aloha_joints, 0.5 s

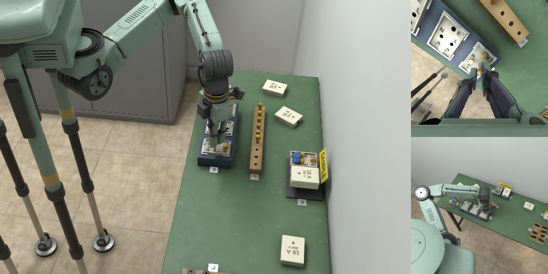R joints -50 106 80 129 -109 -88 70, 571 -108 89, 0 0 -100, 50 -86 0, 9. Torso joints 611. Base. Camera 502 -1036 993, 3 72 -70, 100 -4 1
[-0.872, 1.858, 1.389, 2.244, -1.906, -1.529, 1.223, 0.08, 0.611, 0.000, 0.000, 0.000]

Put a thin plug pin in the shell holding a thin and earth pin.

[-0.868, 1.843, 1.443, 2.261, -1.860, -1.493, 1.215, 0.06, 0.611, 0.000, 0.000, 0.000]
